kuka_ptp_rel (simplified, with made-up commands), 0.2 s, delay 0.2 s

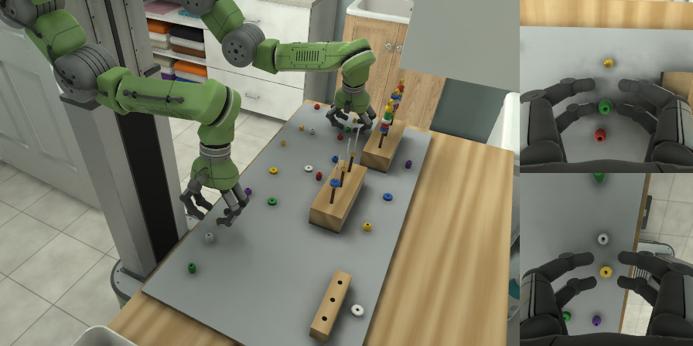R joints -2 -54 78 72 129 118 -45, 361 -233 47, 2 -19 -98, -99 -12 0, 27, tips 18 -22 130, 18 22 131, -18 22 130, -18 -21 130. L joints 2 -3 34 70 119 125 -49, 497 287 22, 0 29 -96, 100 0 0, 26, tips 18 21 131, 18 -21 131, -18 -21 131, -18 21 131. Torso joints 795. Base. Camera 713 -689 649, -36 68 -64, 88 47 0

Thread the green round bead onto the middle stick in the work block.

R: PTP_REL {A1 0.00, A2 0.05, A3 0.00, A4 -0.06, A5 -0.01, A6 0.02, A7 -0.01}
R: GRIP(27.6)
L: PTP_REL {A1 0.00, A2 0.05, A3 -0.02, A4 -0.06, A5 0.01, A6 -0.02, A7 0.01}
L: GRIP(24.3)
L: SET_thumb({thumb_x 0.0, thumb_y -1.7, thumb_z -0.5})
L: SET_index({index_x 0.0, index_y 1.4, index_z -0.1})
L: SET_middle({middle_x 0.0, middle_y 1.5, middle_z -0.2})
L: SET_ring({ring_x 0.0, ring_y -1.5, ring_z -0.2})
